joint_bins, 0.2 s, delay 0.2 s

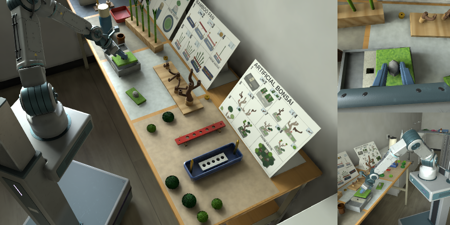R joints -38 52 -44 112 29 6 23, 621 -61 88, 41 -43 -81, -63 -77 8, 27. Torso joints 515. Base. Camera -539 -732 1214, 60 21 -77, 34 -94 1

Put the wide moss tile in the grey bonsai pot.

129 130 129 126 129 128 128 41 128 128 128 128
